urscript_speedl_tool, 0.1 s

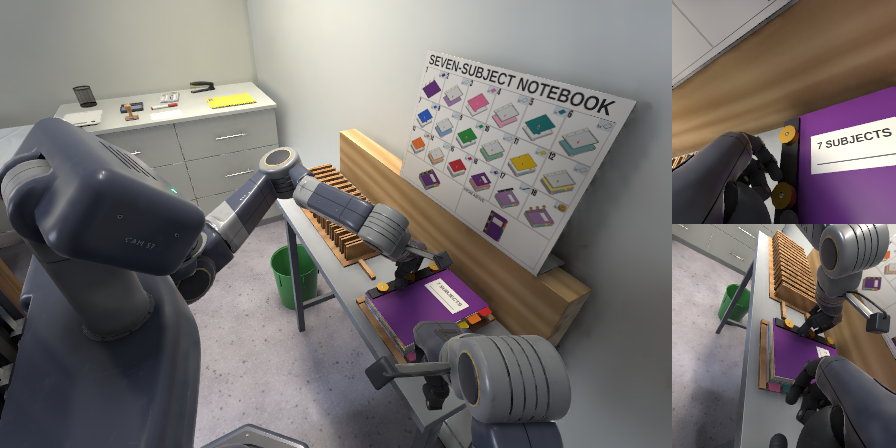R 127 479 263, 0 100 0, -1 0 100, 19, tips 17 24 106, 17 70 108, 6 44 74, -10 41 66, -21 39 60. L 159 551 531, 1 100 0, -60 0 -80, 19, tips 17 -23 107, 17 -70 108, 6 -44 74, -10 -40 66, -21 -39 59. Base. Camera 594, 0 60 80, 100 1 0

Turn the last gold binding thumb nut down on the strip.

speedl(in_tool([0.000, 0.000, 0.000, 0.00, 0.00, 0.00]), a=5) # right
rq_move(206) # right
set_thumb([0.000, 0.000, 0.000]) # right
set_index([0.000, 0.000, 0.000]) # right
set_middle([0.000, 0.000, 0.000]) # right
set_ring([0.000, 0.000, 0.000]) # right
set_little([0.000, 0.000, 0.000]) # right
speedl(in_tool([0.000, 0.000, 0.000, 0.00, 0.00, 0.00]), a=5) # left
rq_move(206) # left
set_thumb([0.000, 0.000, 0.000]) # left
set_index([0.000, 0.000, 0.000]) # left
set_middle([0.000, 0.000, 0.000]) # left
set_ring([0.000, 0.000, 0.000]) # left
set_little([0.000, 0.000, 0.000]) # left
set_base([0.000, 0.000, 0.00])
